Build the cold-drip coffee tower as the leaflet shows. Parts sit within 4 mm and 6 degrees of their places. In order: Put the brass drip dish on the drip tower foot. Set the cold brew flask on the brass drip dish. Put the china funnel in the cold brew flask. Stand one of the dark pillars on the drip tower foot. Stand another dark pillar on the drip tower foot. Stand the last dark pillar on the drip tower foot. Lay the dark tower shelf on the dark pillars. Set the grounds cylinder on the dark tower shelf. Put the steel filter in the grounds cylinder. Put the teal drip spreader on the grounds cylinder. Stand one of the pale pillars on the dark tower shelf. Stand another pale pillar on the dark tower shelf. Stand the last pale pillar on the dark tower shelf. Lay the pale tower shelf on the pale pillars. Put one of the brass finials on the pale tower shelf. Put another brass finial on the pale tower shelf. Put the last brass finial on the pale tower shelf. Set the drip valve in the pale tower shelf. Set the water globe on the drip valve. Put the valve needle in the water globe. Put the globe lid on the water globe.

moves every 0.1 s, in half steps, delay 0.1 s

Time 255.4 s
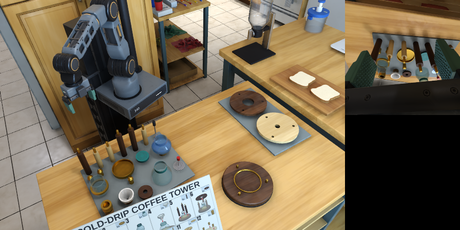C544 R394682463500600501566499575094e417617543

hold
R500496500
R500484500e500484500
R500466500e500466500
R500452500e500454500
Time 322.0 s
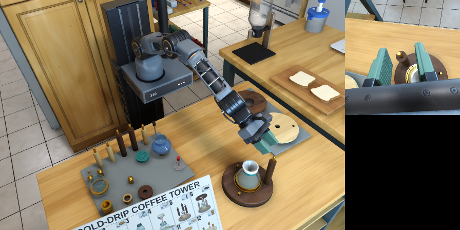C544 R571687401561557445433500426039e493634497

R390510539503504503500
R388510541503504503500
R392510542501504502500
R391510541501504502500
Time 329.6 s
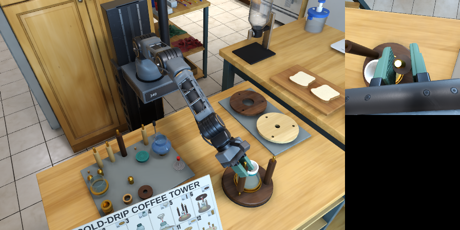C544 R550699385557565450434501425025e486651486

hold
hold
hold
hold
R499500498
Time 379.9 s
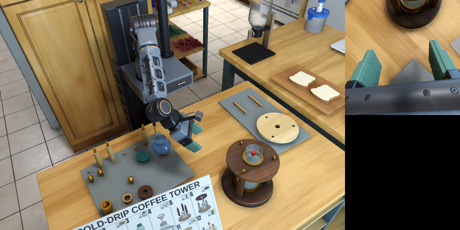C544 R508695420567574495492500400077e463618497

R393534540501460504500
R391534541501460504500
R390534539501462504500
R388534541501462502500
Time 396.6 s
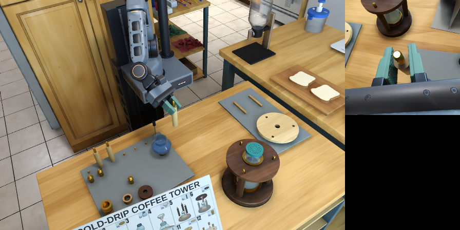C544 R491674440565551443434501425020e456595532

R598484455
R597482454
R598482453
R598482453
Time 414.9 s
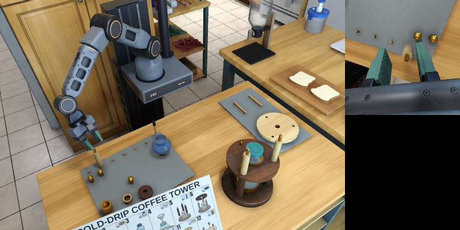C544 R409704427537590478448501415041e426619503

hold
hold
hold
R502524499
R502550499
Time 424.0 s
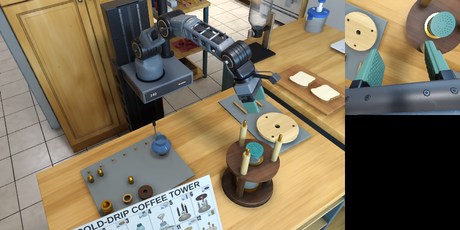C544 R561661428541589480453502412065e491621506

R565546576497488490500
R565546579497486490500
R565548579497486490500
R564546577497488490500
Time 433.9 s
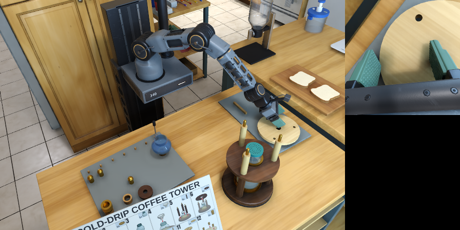C544 R611733481568571483476500403078e520644520

hold
hold
R498496501
R498492501
R499486498
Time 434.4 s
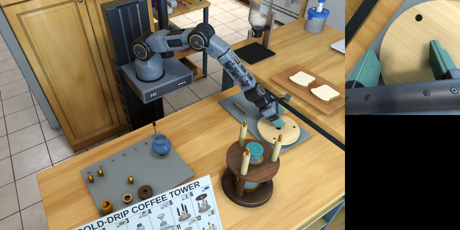C544 R611733482568571484476501403078e520644520

R500482497
R502476499
R500474500
hold
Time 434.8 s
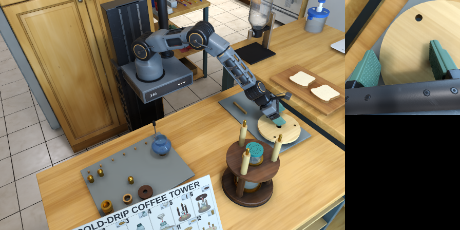C544 R611730481568571484476501403078e519642520

R500492500
R500498500
hold
hold
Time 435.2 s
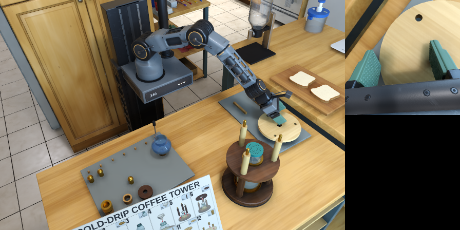C544 R611728481568571484476501403078e519640521

R500476500
R500448500
R498418501
R497404500
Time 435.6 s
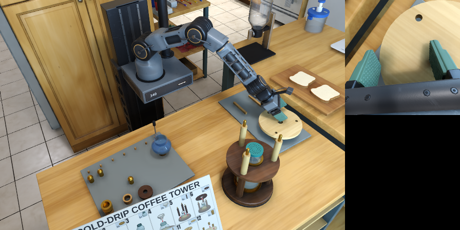C544 R611721482568571484476501403078e517637521

R496398495
R492398491
R489402483
R487406477
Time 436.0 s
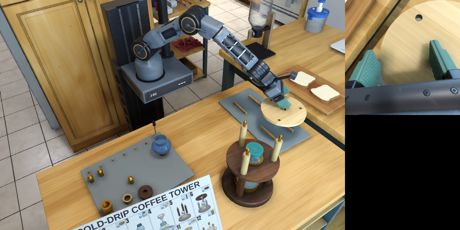C544 R610704481568571484476501403078e512626524

R481414471497502500500
R478420467
R474426462500502500500
R469432456500502500500
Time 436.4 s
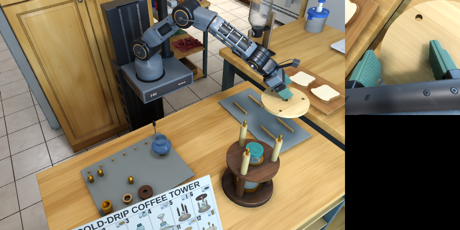C544 R606683474568571483475500403078e505619524

R465438448
R461444444500502500500
R458448436500504500500
R455454430
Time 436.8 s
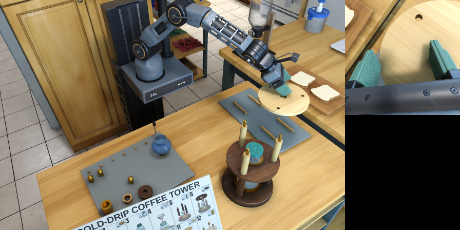C544 R598671463568571482474501404078e500615522

R450458424497504500500
R445464418
R443470415500504500500
R443472412500506500500
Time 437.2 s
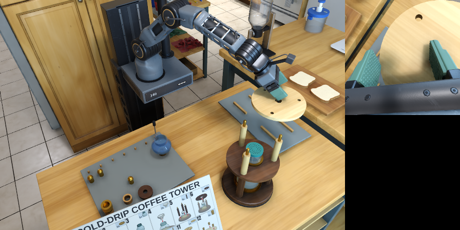C544 R588663448568571480471501404078e495615517

R440474409
R439472410497504500500
R439472410498506501500
R441474413
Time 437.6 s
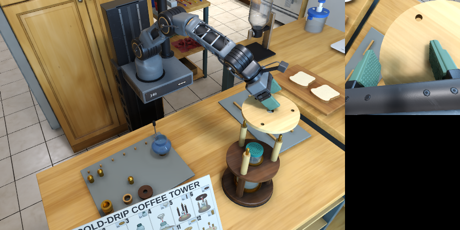C544 R577658431567571479469501405078e492619508

R449490426500504500500
R459506438499504498500
R475522464
R490530485497502500500
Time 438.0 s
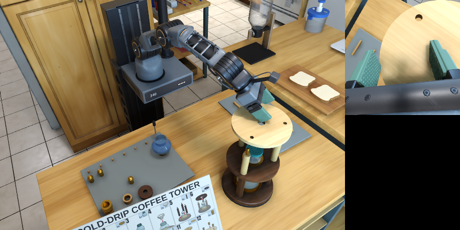C544 R566657414566571476465501406078e489627499

R497522497
R500508500
hold
hold
R497508500
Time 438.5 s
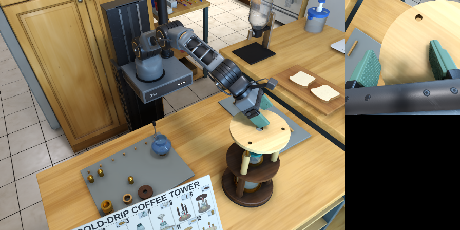C544 R565660413566571475465500406078e489628498

R497518500500500500500
R497520500
R498516501
R498514501
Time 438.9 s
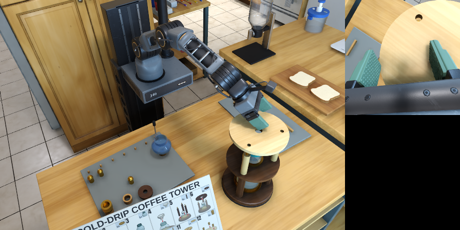C544 R565663413566571476465500406078e489628498

R500512500500500500500
R500508500
hold
hold
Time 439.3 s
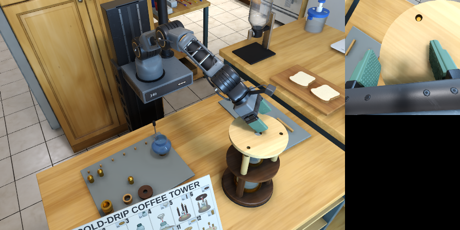C544 R565666413566571476465501406078e489628498

hold
R499512498
R499524498
R500526500
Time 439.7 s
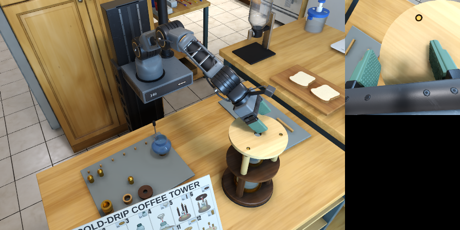C544 R565668413566571476465501406078e489628498

R498520501
hold
hold
R500500500
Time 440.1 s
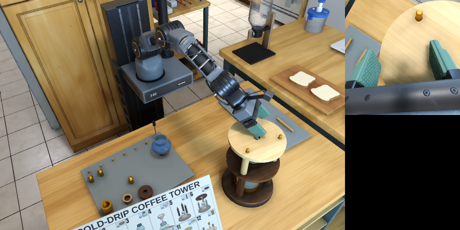C544 R565671414566571475465500406078e489628498

hold
R500502500503500500515
hold
hold
hold
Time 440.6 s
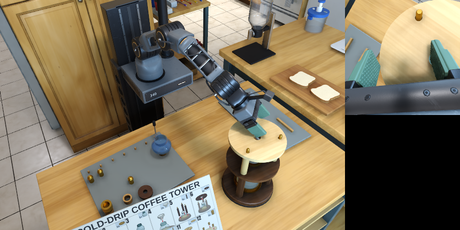C544 R565671414566571476465501406081e489629498

hold
hold
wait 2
R500474500
R500448500
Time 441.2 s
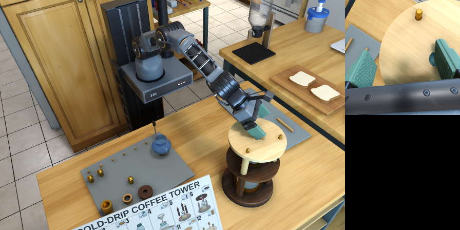C544 R565672413566571476465501406093e489629498

R494426499
R484426500500502500460
R469444497499504498460
R453470497499504498460
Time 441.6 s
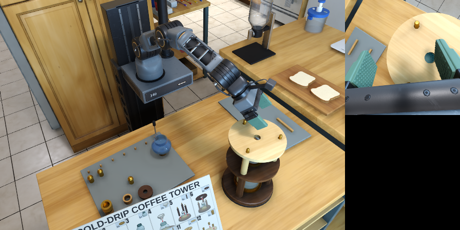C544 R564659413566571476464501407093e488627498

R434506495497504497500
R417532494496506495460
R407550494498508494462
R404556494498508494500
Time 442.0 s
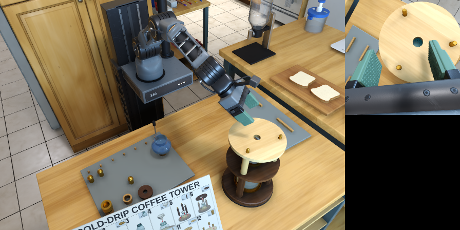C544 R551658412567569472461500408071e480618502

R403562492497508497500
R403562492497508497500
R404560494496508495500
R404560494496510495500
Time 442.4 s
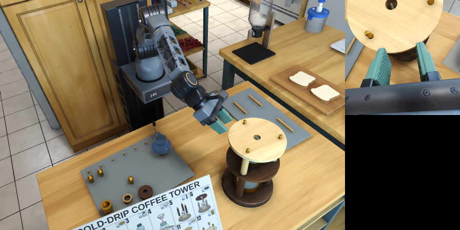C544 R531670411568566467456500410042e472613504

R401558493496510495500
R401560493497508497500
R403562492499508496500
R404560494498508494500
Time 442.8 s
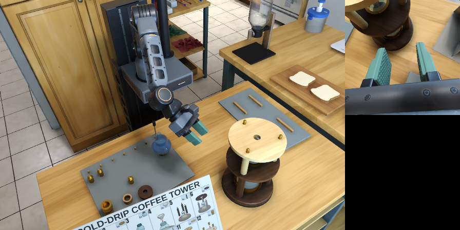C544 R510682410568562461450500413042e464612503

R404558494496508495500
R402560495496508495500
R401562493496508495500
R403560492496508495500
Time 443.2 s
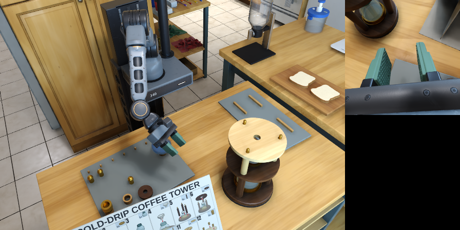C544 R490695409568559455445500417042e456615499

R404560494496508495500
R401560493498508494500
R403560492499508496500
R404560494497510497500
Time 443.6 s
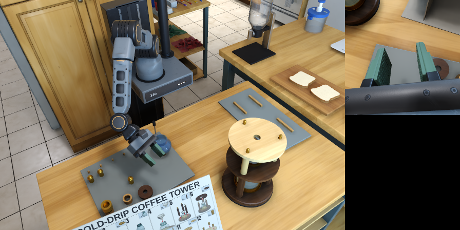C544 R470707407567555450440500420042e446622493

R405558495496510495500
R410554494496508495500
R427544496497506497500
R448532496499504498500
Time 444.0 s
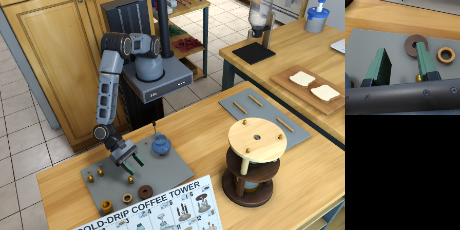C544 R451719406566551445435500424042e435632489

R473516499499504498500
hold
hold
hold
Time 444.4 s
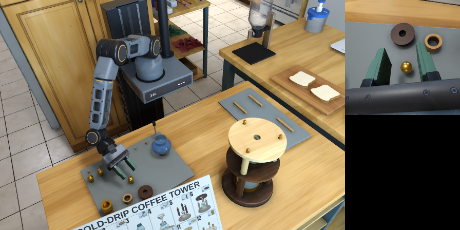C544 R443724406565550443434501425042e430637488

hold
R502516499
R502532499
R502544499
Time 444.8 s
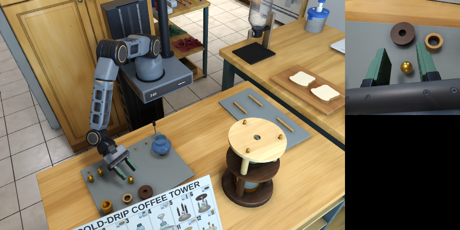C544 R444726406565550443434501425042e430637488

R500542500
R501538502
R500530500
R500516500
